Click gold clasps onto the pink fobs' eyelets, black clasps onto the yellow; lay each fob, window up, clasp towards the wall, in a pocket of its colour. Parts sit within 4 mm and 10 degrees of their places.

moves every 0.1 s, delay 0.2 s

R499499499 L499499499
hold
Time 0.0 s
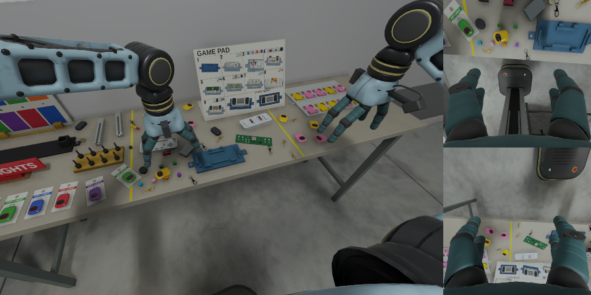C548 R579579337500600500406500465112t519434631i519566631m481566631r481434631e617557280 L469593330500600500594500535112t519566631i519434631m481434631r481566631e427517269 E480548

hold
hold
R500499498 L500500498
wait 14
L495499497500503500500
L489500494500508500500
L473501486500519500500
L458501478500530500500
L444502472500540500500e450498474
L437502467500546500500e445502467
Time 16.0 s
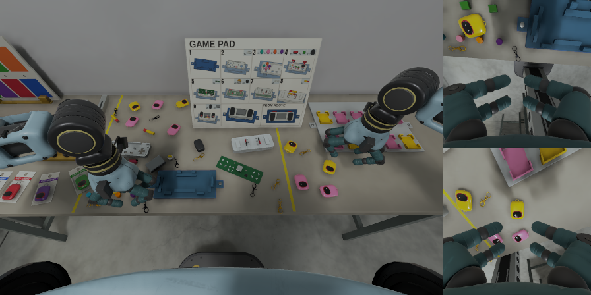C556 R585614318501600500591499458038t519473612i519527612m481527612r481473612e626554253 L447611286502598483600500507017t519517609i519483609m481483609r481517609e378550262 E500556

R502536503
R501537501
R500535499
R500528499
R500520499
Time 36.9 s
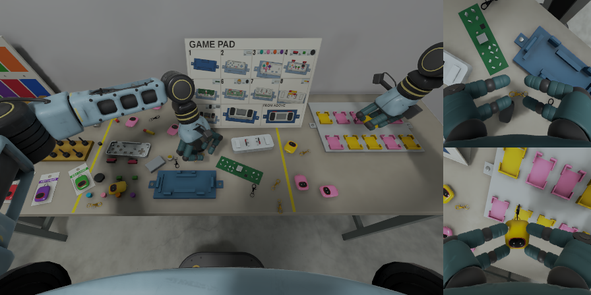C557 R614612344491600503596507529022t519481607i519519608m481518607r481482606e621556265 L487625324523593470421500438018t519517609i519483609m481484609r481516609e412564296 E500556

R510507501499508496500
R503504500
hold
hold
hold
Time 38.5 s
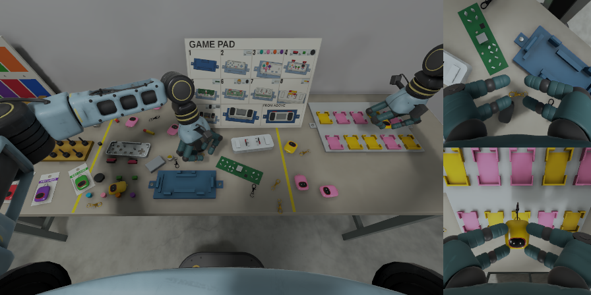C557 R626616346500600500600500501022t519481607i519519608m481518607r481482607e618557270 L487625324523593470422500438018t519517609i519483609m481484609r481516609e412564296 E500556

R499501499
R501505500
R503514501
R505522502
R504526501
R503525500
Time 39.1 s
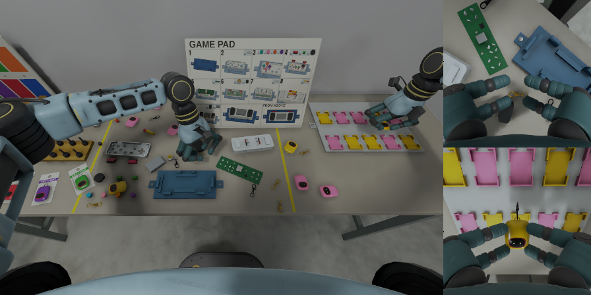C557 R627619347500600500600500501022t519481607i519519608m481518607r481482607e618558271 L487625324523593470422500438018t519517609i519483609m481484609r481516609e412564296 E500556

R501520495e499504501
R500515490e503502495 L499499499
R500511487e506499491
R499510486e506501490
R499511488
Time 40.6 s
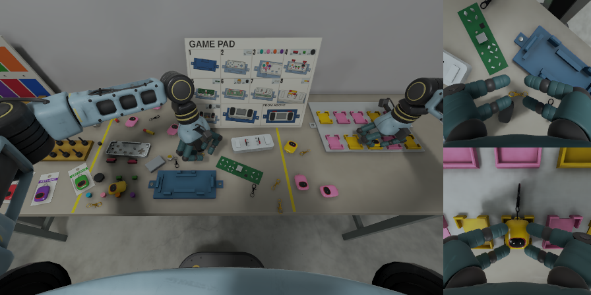C557 R628634342500600500600500501022t519481607i519519608m481518607r481482607e619561268 L487625324523593470422500438018t519517609i519483609m481484609r481516609e412563296 E500556

R499497499t500501500i500497499m500497499r500503499
Rt500498500i500502500m500502500r500498500
R499497499t500497500i500503500m500504500r500497500
R499496499t500495502i500505502m500505502r500495502
R499494499t500494503i500506503m500506504r500494504
R499485499i500505503m500505504r500495504
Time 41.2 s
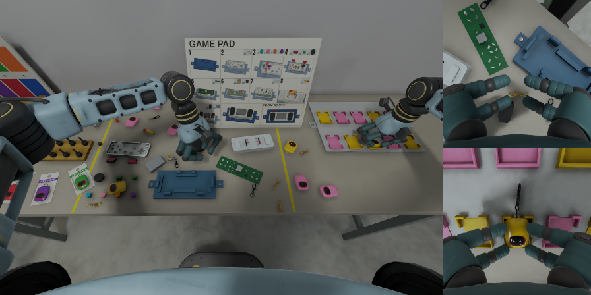C557 R628634342500600500600500501026t519479608i519521608m481521607r481480607e619561268 L487625324523593470422500438018t519517609i519483609m481484609r481516609e412563296 E500556

R497475498t500497502r500496503
R488467493m500502501
R477465487i500501501
R459472477
R444481469500499500500
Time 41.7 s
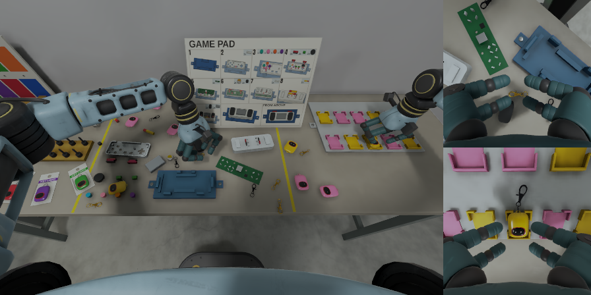C557 R627627341500600500600500501037t519473611i519527611m481526611r481474611e620559266 L487625324523593470422500438018t519517609i519483609m481484609r481516609e412563296 E500556

R433491464
R428497461499499500500m500501501
R426499460499499500500
R426500459499498501500
R426500459
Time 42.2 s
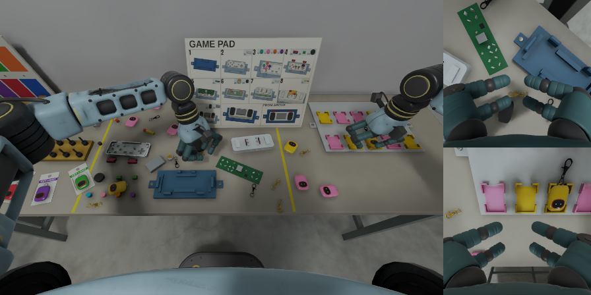C557 R602619328502600501600498502038t519473611i519527612m481527611r481473611e625556255 L487625324523593470422500438018t519517609i519483609m481484609r481516609e412564297 E500556

R426500460499498501500e498501509
R429505462
R435510465
R450518472
R466521480499499501500
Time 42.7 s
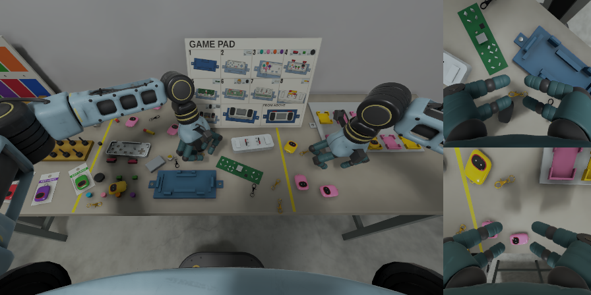C557 R571620312502600501600498504038t519473611i519527612m481527612r481473611e623557259 L487625324523593470422500438018t519517609i519483609m481484609r481516609e412564297 E500556

R482518489
R492512495
hold
hold
R499500499
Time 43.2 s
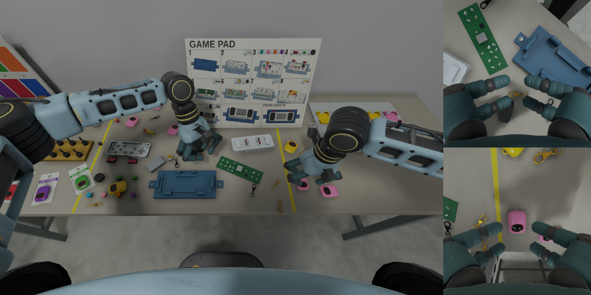C557 R560627306501600500600499505038t519473611i519527612m481527612r481473611e621561263 L487625324523593470422500438018t519517609i519483609m481484609r481516609e412564296 E500556

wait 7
L498502499501501500500
L497505500502503501500
L495512500502504501500
L495519500502505502500
L496525500502504501500
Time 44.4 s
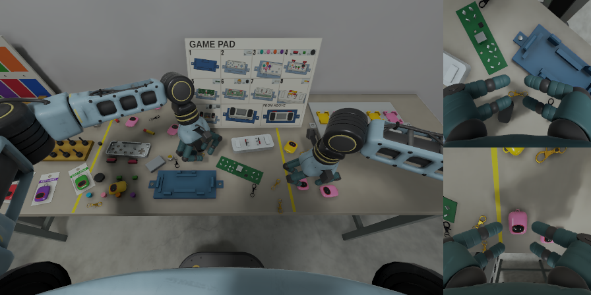C557 R560627306501600500600499505038t519473611i519527612m481527612r481473611e621561263 L487626324523593471421500439018t519517609i519483609m481484609r481516609e412564296 E500556

L497525500
L498519499
L499512499
L500505500
L502502501
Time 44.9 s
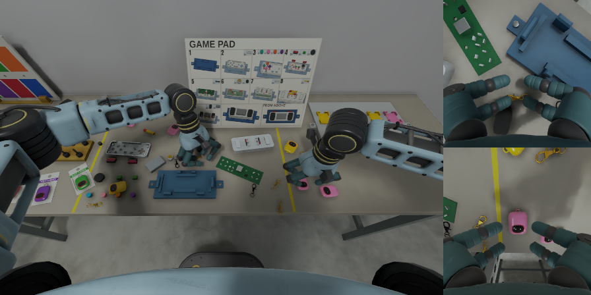C557 R560627306501600500600499505038t519473611i519527612m481527612r481473611e621561263 L485635325520594472418500443018t519517609i519483609m481484609r481516609e413567296 E500556

L508502503500499500500m500499501
L514502506
L520501509500498500500r500501501e522500509
L524501512500497500500m500498502r500501502e525500509
L525501513e528500509
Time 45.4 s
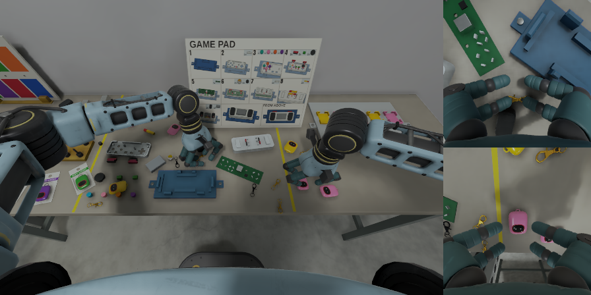C556 R560627306501600500600499505038t519473611i519527612m481527612r481473611e622561263 L488636326520594472418500442018t519517609i519483609m481484608r481516608e416568297 E500556

L525501513500497500500
L521501510m500497503
L516501507r500500502
L509501504500499499500
L504498501r500500502
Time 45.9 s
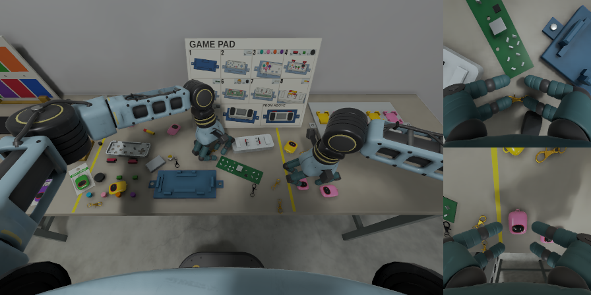C556 R560627306501600500600499505038t519473611i519527612m481527612r481473611e621561263 L497636331520594473420500439018t519517609i519483609m481484608r481517608e426568301 E500556

L501489500
L500478499501501499500
L500466499503506498500m500499500r500500499
L499460500506514497500m500501499
L499464501511527494500
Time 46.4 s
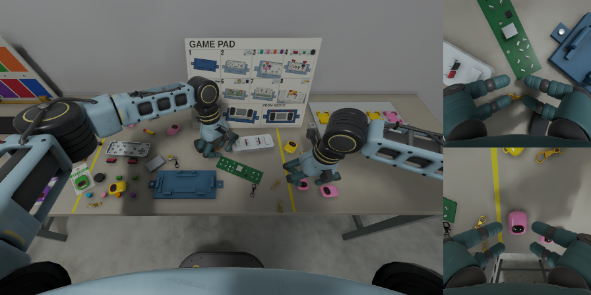C557 R560628306501600500600499505038t519473611i519527612m481527612r481473611e621561262 L500631332521594474420501439018t519517609i519483609m481482611r481517610e427566301 E500556

L499473502516540492500e493484501
L498485503519549492500m500501499
L498492504521553492500
L499497503521555494500
L499499503522555495500
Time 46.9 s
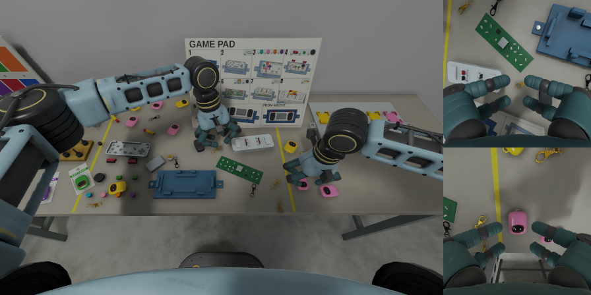C557 R560627306501600500600499505038t519473611i519527612m481527612r481473611e621561263 L499620334519597483402517487018t519517609i519483609m481483609r481517609e424560301 E500556

L498500503521556497500e494494499
L498501504521555499500
L498507503519552501500
L499513503517546502500
L499519501512533502500
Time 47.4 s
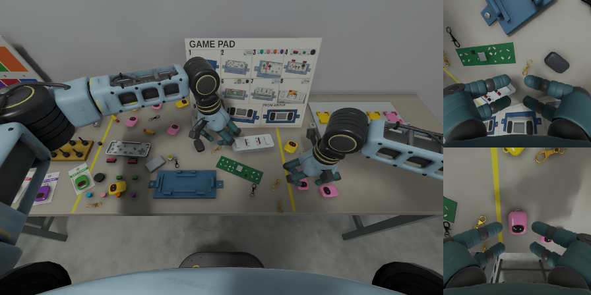C557 R560627306501600500600499505038t519473611i519527612m481527612r481473611e621561263 L499619336518598498422515560018t519517609i519483609m481483609r481517609e422559301 E500556

L499520501508520502500
L499516500504510501500
L499509499
hold
L499501499
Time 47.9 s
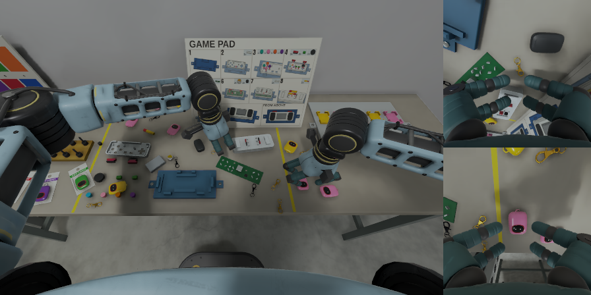C557 R560627306501600500600499505038t519473611i519527612m481527612r481473611e621561263 L499626337516598507457501590018t519517609i519483609m481483609r481517609e422561301 E500556

hold
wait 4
R500501499 L500501499
R500505500 L500505498500501500500
R500512500500499500500 L500512498500503500500
R500519501 L500519498
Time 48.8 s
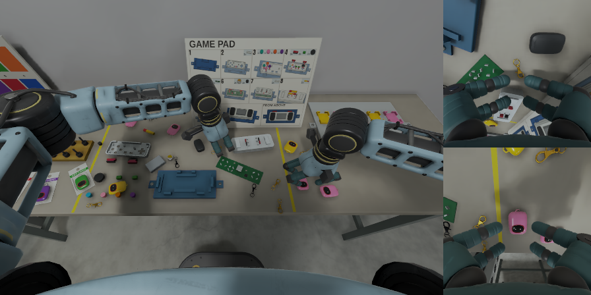C557 R560627306501600500600499505038t519473611i519527612m481527612r481473611e621561263 L499628337516598507458500591018t519517609i519483609m481483609r481517609e422561301 E500556

R500522500 L500522498501503500500
R500522500 L500522498
R500516499 L500515498
R500509499 L499508499
L499503499
